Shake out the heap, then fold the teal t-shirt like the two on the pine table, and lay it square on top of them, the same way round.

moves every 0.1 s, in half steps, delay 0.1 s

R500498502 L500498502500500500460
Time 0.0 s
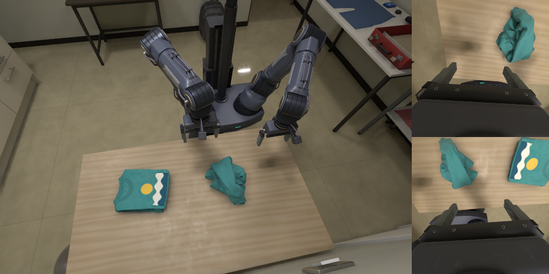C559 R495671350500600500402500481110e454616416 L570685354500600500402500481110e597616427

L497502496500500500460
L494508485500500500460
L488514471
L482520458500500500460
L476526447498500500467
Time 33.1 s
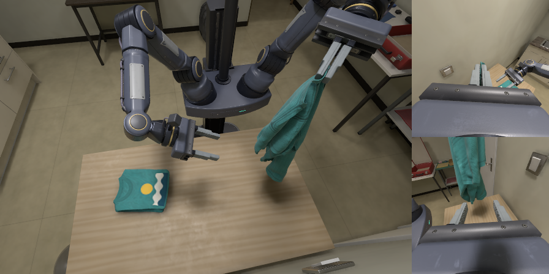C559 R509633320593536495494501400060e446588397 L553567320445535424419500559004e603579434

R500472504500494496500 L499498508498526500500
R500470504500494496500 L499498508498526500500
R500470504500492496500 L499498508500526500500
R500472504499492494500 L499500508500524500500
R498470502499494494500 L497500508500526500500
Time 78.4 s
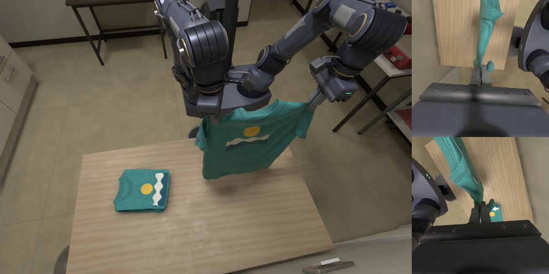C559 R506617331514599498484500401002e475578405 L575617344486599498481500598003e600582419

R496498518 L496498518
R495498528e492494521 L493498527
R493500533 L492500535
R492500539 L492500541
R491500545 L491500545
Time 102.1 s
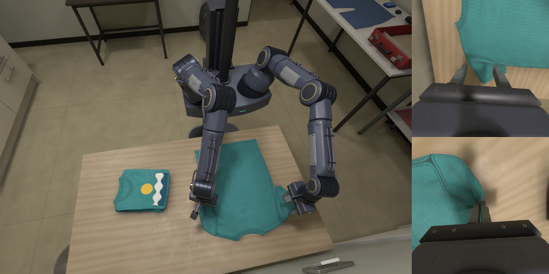C559 R498737304500600501405500531003e510626361 L585716297486599498481499598060e598633373

R488464497
R490468497
R492472499
R494478499
R494484499
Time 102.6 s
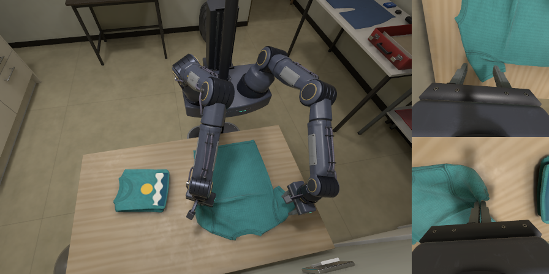C559 R496728302500600501405500531003e508620362 L585716297486599498481499598060e598633373

R496492502
hold
hold
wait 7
R498502502
R494506499
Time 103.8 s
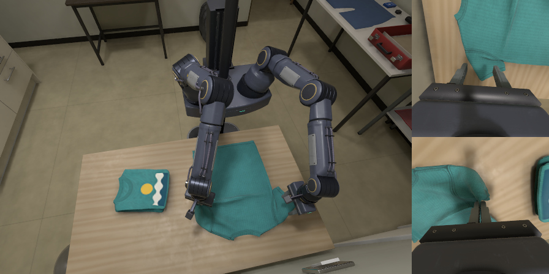C559 R495728302500600501405500531003e508620362 L585716297486599498481499598060e598633373

R488510499
R486514499
R486518499
R488520499
R492522499
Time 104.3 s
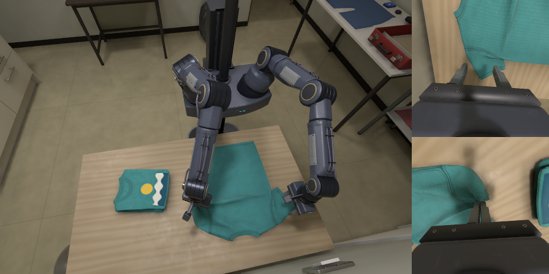C559 R492732301500600501405500531003e506623360 L585716297486599498481499598060e598633373

R494522499
R498524502
R500524502
R502522502
R502520504
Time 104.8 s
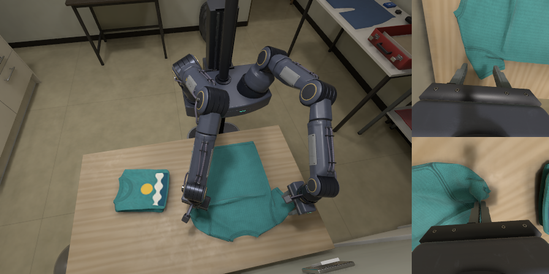C559 R491739301500600501405500531003e505627358 L585716297486599498481499598060e598633373

R502514504
R502508502
R502504502
hold
hold
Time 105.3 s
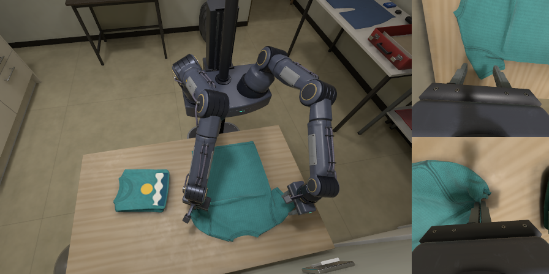C559 R492742301500600501405500531003e505629357 L585716297486599498481499598060e598633373

R500498502500498500522
R500496502500498500540
R500494502500500500540
R500494502500500500540
R500492502500500500533
R500488502
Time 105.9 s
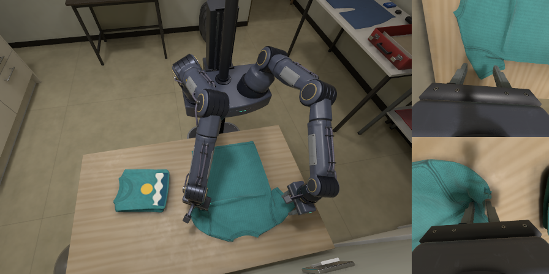C559 R492741301500600501405500531034e505629357 L585716297486599498481499598060e598633373

R500482502
R500480502
R500486502
hold
hold
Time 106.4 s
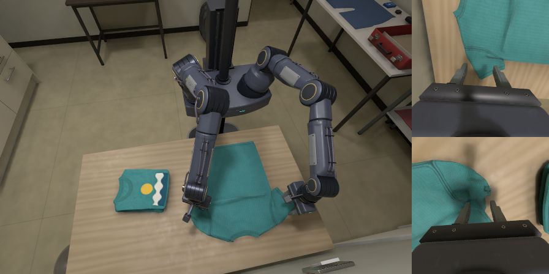C559 R492737301500600501405500531045e505626358 L585716297486599498481499598060e598633373

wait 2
R500490500 L500498504500496498476
R500480498500498500500 L502498504500490496500
R500468496498496500500e507490507 L505498507501484492500
R500460498498494502500e507484509 L507500507501480490500
R500456500500494502500e501480510 L509498509503478488500
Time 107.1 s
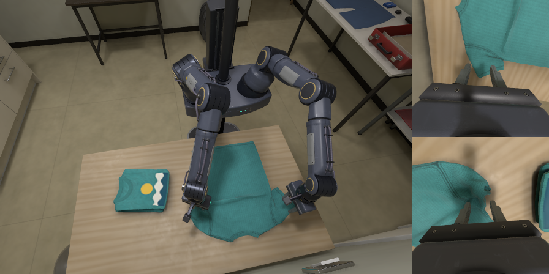C559 R492732301500600500404500528045e506623360 L586717298491600497471500596036e596631373

R500456500500494500487e497478510 L509498511503474486500
R504462504500492500500e499480510 L507498509503472488500
R509466511500490500500e503478512 L509500509503470492500
R522470524498488500500e512472521 L511500511502468496500
R536472540500486500500e521466530 L511498509500468500500
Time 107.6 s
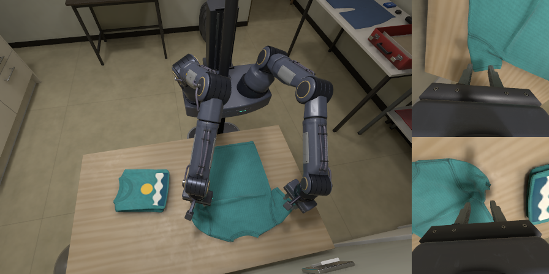C559 R493723302500600500402500521040e506617363 L588717300500600500449500586036e593629373

R550474557500486500500e530462539 L511500509500470500500
R563476569500486500500 L511500509500468500500
R569480575500486500500 L509498509500468500500
R572482580500488500500 L511498509500470500500
R574486582500488500500 L509500509500470500500
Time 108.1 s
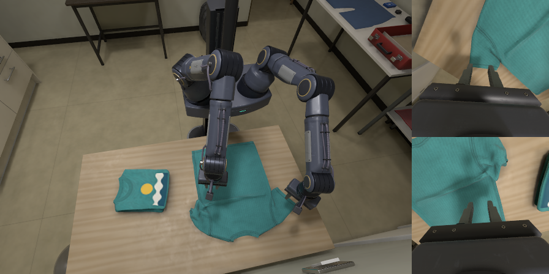C559 R509717319500600499400500508032e514606375 L591717302500600500425500567036e593627374

R572488580502486500500 L511500509500468500500
R563494573502488500500 L509500509498470500500
R557498568500490500500 L509500509498472500500
R556500566500492500500e532492545 L509500507500472500500
R556502566500492500500e532494545 L509502507500472500500
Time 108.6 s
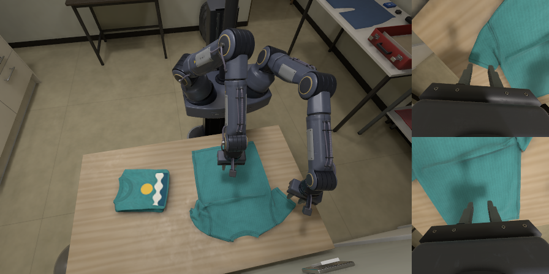C559 R529715341499600499400499496032e524597393 L594717304500600499408501540036e594625375

R556504566500492500500e528496543 L507502509500472500500
R554504566500494498500e526498543 L507502509500474500500
R551508568502494498500 L509504507500474500500
R553510568502494500500 L509506507500474500500
R553512568500494500500 L507506509500474500500
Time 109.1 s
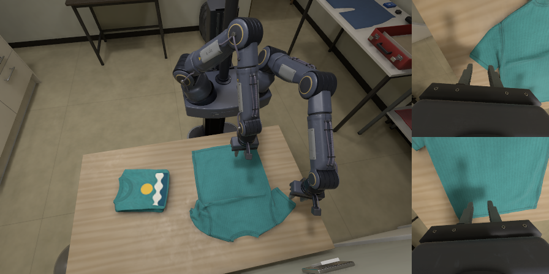C559 R543717357500600500400500491032e530597404 L597719305500600500402500517036e594624375

R553514568500492500500 L507506509500474500500
R551516570500492500500 L507506507500472500500
R551520570500494500500 L507508507500472500500
R548520563500494498500 L507506509500476498500
R541518554500494498500 L505506507500480498500
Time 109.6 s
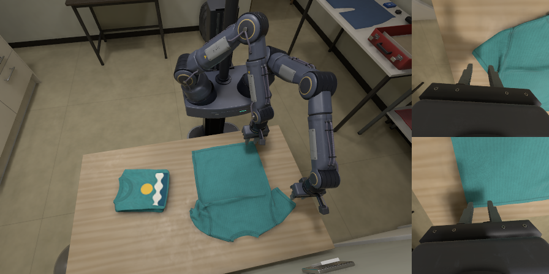C559 R559722377499600500401499484032e539599418 L599721307501600500401501490036e593624376

R530514541 L502504504500484500500
R521510530500498500500 L502502504500488500500
R509504515
hold
hold
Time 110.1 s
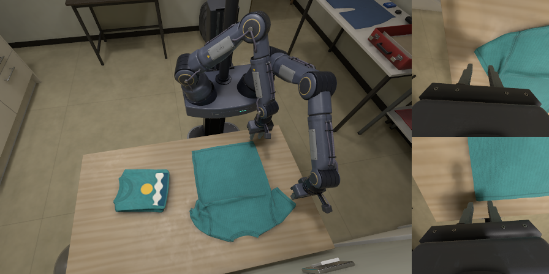C559 R564725384499600500402499482032e541601423 L600722308501600500402501481036e593624375

hold
hold
L498498500
R498500500 L496498500
hold
hold
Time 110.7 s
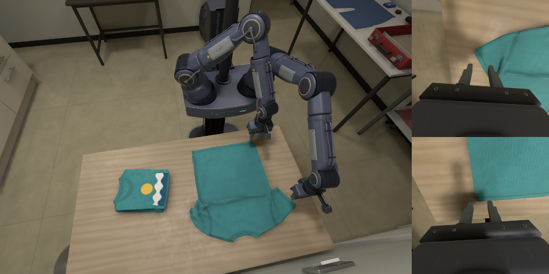C559 R564725383500600500402500482032e541602422 L600722307501600500402501481036e593624375

hold
R498504502 L498506500
R498510502 L498512500
R498520502 L498522500
R498526502 L498530500
R498532502 L498538500
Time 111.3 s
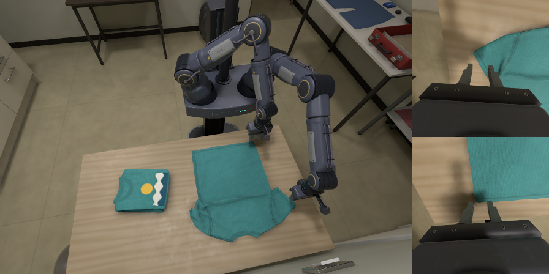C559 R564728383500600500402500482032e543603421 L600726307501600500402501481036e593626374

R496536502 L498540498
R498538504500498498500e516526482 L498542498500500502500
R498536504 L498540498
R498532504 L500536498
R498528502 L498532500
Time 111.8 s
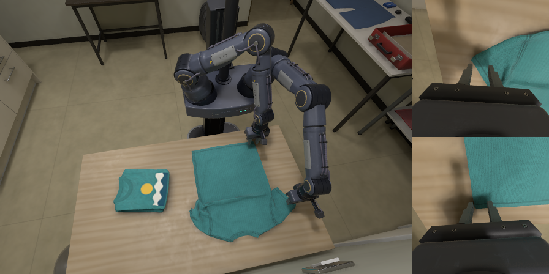C559 R564738384500600500402500481032e547609417 L600738306500600501402500481036e594635372

R496522502 L498524500498500500500
R498514502 L498516500
R498506502 L498506500
R498502502
hold
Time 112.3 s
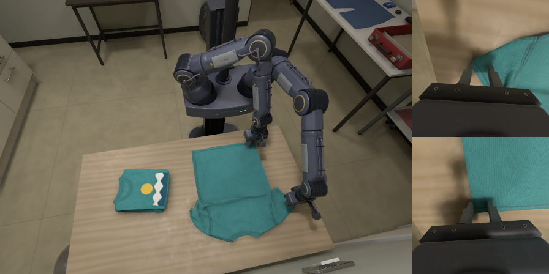C559 R564743384500600500402500481032e548613414 L600743305500600500402500481036e594640370

hold
L498498502
R498500500 L498500502
R498502500 L498502502
R498502502 L498504502
R498502502 L498504502
R498504502 L500502502
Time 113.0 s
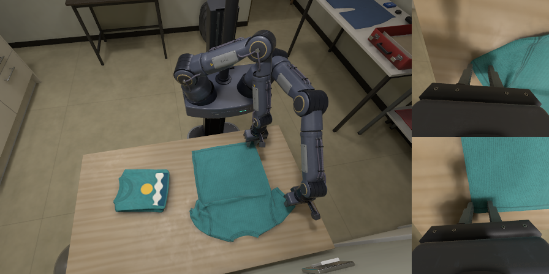C559 R564743384500600500402500481032e549613413 L600744305500600500402500481036e594641370

L500504502
R500502500 L498504502
hold
R498502502500500500497
R498502502500500500496
R498502502500500500509
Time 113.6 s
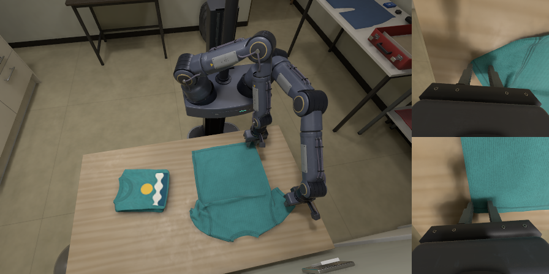C559 R564744384500600500402500481033e549614413 L600744305500600500402500481036e594641370

hold
hold
hold
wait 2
R498502502500500498494 L498502502500500500493
R496502502 L496502502
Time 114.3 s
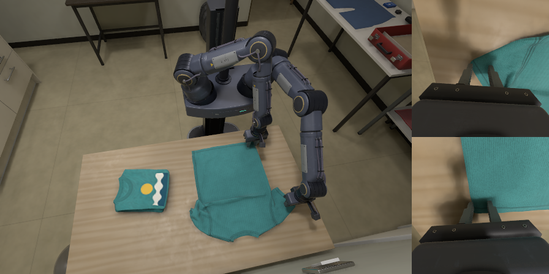C559 R564744384500600500402500481032e549614413 L600744305500600500402500481036e594641370

R494504499500500500490 L494504501500500500490
R494502499 L492504501
R496502502500500500495 L492502503500500500490
R494502501 L494504503
R494502501500500498495 L494504503500500500495
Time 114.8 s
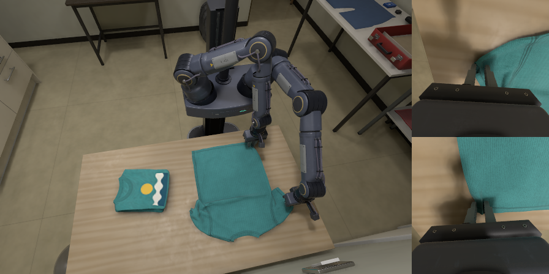C559 R563744384500600500402500481017e549614413 L599744305500600500402500481019e593641370

R494502499 L492504501
R494502499500500500497 L492504501500500500495
R494504501
R494504501500500500497 L494502503500500500497
R492502501 L492504503
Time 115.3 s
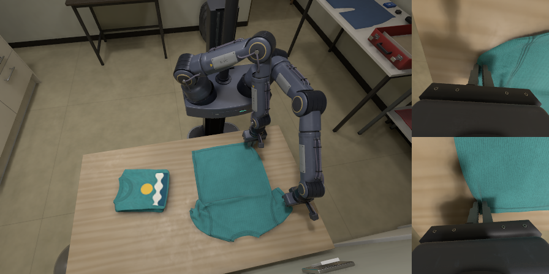C559 R562744383500600500402500481004e548614412 L598744305500600499402500481004e592641370

L492504501
R494504501 L492504501
R492504501 L492504501
hold
R496502502
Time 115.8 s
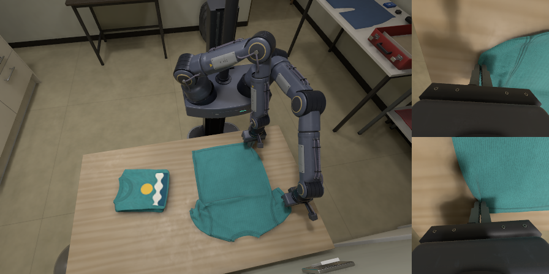C559 R561744383501600500402501481003e548613411 L597744305500600499402500481004e592641370

hold
R496504502
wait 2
R494500501 L494496503
R494498501 L490490503
R494494501 L486480501
R492490501 L484468498498502500500
R490486501 L480464498
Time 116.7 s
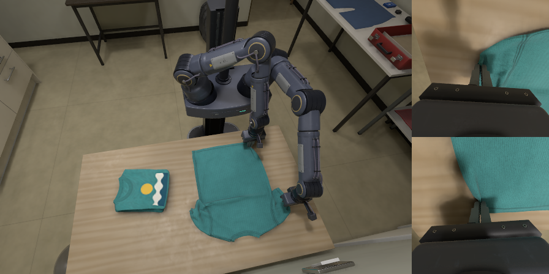C559 R560744383500600500402500481003e547613411 L595742305500600499402500481004e591639370

R490484501 L476464500498500500500
R490486499500500502500 L474462497496500500500
R488486499 L472464497
R488486499 L468466495498500498500
R488488499 L468470497498500498500
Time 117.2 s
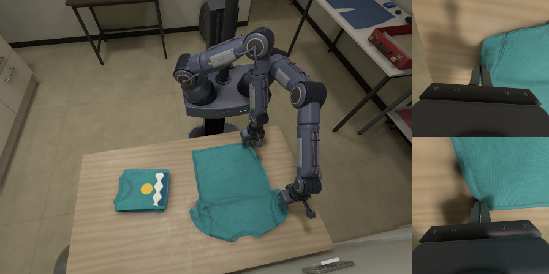C559 R558739383499600500402499481003e545609412 L588732303500600497402500482004e586630372

R486490501 L466470497496500500500
R484490500 L464472496496500500500
R484490498 L462476494
R484490498 L460478494498500500500
R484492498 L460482494496500500500
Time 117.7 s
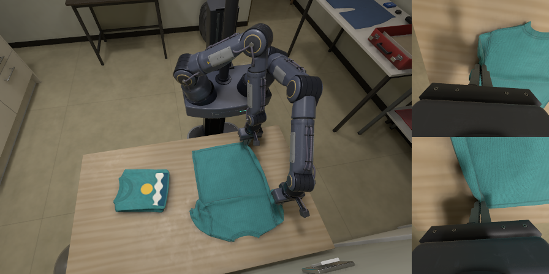C559 R554737382500600500402500481003e543606411 L580725302501600494402500482004e582627373

R484492498 L458482494496500500500
R484492498 L458486494496500500500
R482494498 L456488494
R482496498 L454492493496500500500
R482498498 L454496493
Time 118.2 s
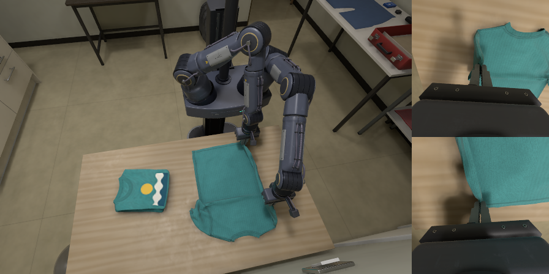C559 R550735381499600500402500481003e539603409 L568721299501600491402500481004e574625374

R482498500 L456500496496500498500
R484500500 L456502494
R484500498 L456504494496500500500
R484500498 L458506494
R484502500 L458508494496500500500
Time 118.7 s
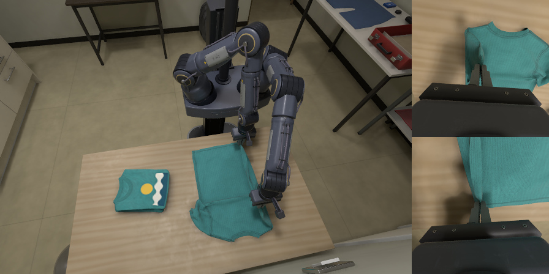C559 R545735380500600500402500481003e537602405 L556722297502599488402500481004e567628373

R484504498 L458514496
R484504498 L460516494496500500500
R484506498 L462520494
R486506501 L464522494496500500500
R486508499 L466524497496500500500
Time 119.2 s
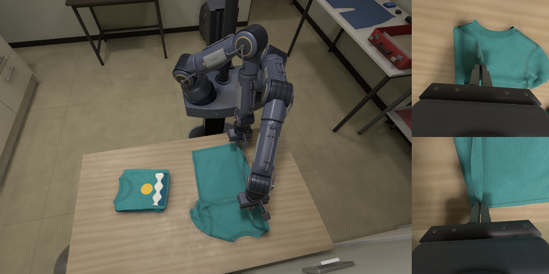C559 R541736380500600500402500481003e535603402 L546726295503599486402500481004e561633372

R488508499 L468526497496500500500
R488510501 L470530497496500500500
R490512501 L472532497496502500500
R490510499 L476532498496500500500e495538491
R492510499 L480530498496500500500e503536490
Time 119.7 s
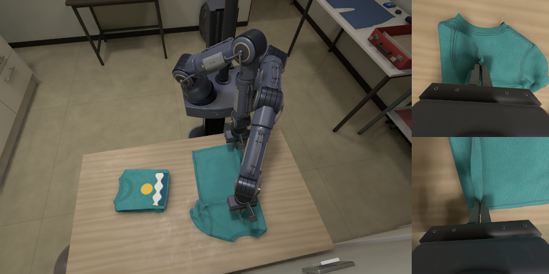C559 R538739379500600500402500481003e534604397 L537734294503598482402500482004e555641372

R494510501 L486528499e501534494
R496508502 L490522499498500500500e500528498
R496504502 L494514501498500500500e505520494
L496504502
hold
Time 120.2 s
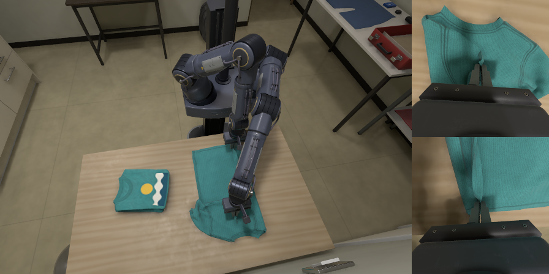C559 R537741379500600500402500481003e534606394 L533741293504598480402500482004e556648370

R500500502
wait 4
R502500502
L502500502
hold
hold
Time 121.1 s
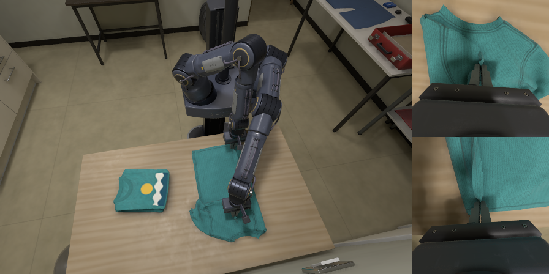C559 R537742379499600500402500481003e534606394 L533741293503598480402500482004e556649370

hold
R496500500498500498517 L496498502498500498516
R492498499498500498540 L492496499496498498540
R486498499500500500540 L486496499494498499540
R482498498500500500540 L482496498492500499540
R478498498500500500532 L478496498490500499538
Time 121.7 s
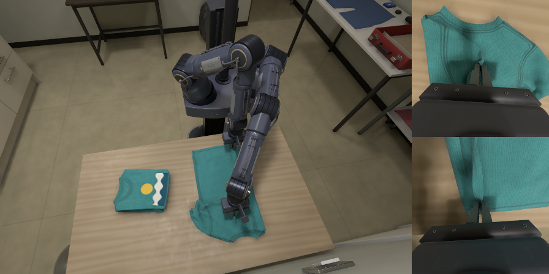C559 R535742379500600500402500481013e532606392 L532741292505597478402500481007e555648371

R476496498 L474496497490500497500
R472496497 L472494499490500497500
R472496497 L472492499488500499500
R478492498 L478490500488500499500
R484488498 L484486502492500499500
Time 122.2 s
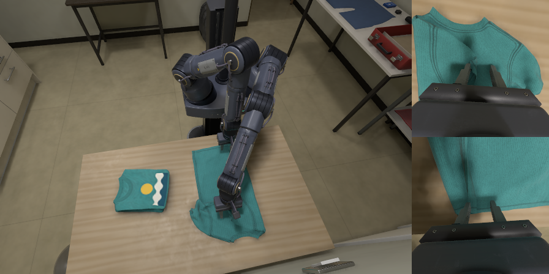C559 R528741377500600500402500481045e527604387 L525740291506595469402500481045e549647373

R488482499 L488480503496500500500
R492476501 L492476503
R496472502 L495472506
R498472500 L497470506
R498472502 L500470504
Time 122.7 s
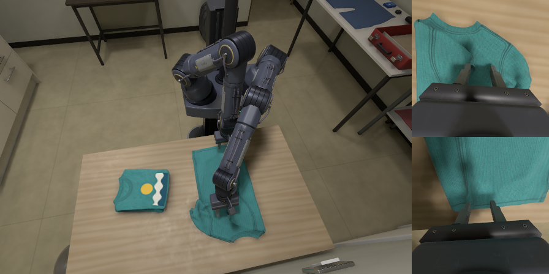C559 R525735377500600500402500481045e523598391 L521734292507593465402500481045e546640375

R500472502 L502472504
R502474502 L502472504
R504474502 L502472504
R504474502 L504472504
R506474503 L506472505
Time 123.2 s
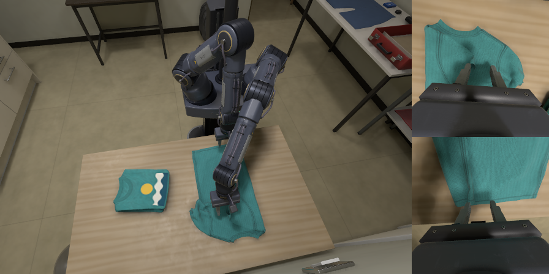C559 R525728377500600500402500481045e522594397 L521728292507593465402500481045e547636376

R506476503 L506474505
R506478503 L506480505
R506484503e504494522 L506484503
R506490503 L504488502
R502494502
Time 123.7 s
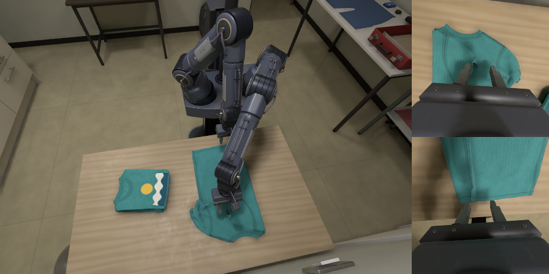C559 R527722377500600500402500481045e521590404 L523722293507593465402500481045e548631377

L502496502
hold
hold
B500499500
B500491500
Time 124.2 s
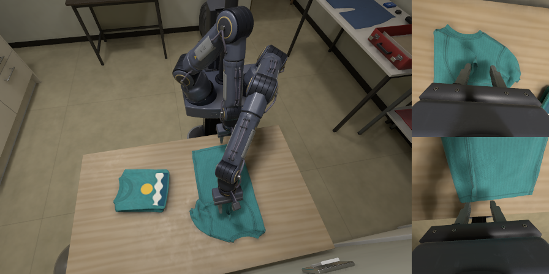C559 R527722377500600500402500481045e521590405 L523721293507593465402500481045e548630377

B500477500
B500462500
B500452500
B500447500
B500449501
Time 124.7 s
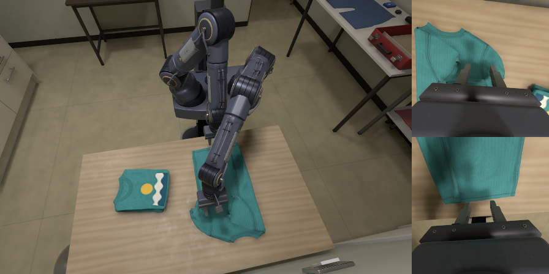C559 R506722373500600500402500481045e500590401 L502721289507593465402500481045e528630373

B500459501
B500471500
B500485500
hold
hold
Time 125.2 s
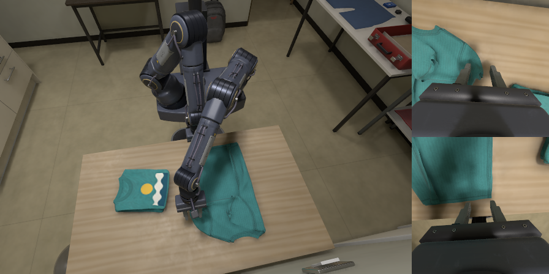C559 R493722371500600500402500481045e488590398 L489721286507593465402500481045e515630371

hold
hold
hold
hold
hold
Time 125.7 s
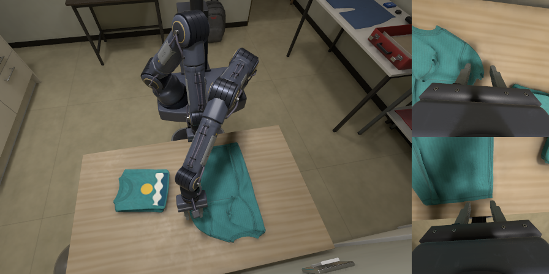C559 R493722371500600500402500481045e487590398 L489721286507593465402500481045e515630371

R490496499500500500495 L514494505502500500487
R476494498 L529490511
R461490492 L549484517504500500500
R449486487 L562480524508500503500
R442484480 L571478531510500503500
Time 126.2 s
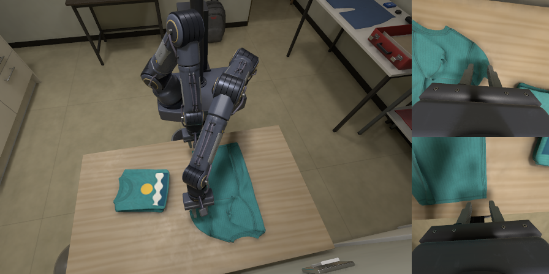C559 R485720368501600500402500481040e481587395 L499718290506595468402500481032e522623371

R438484474 L576478538510500501500
R437484469 L578478544510500501500
R445486468 L569480547510500501500
R451488465 L567484549512500501500
R456488463 L565488549512500501500
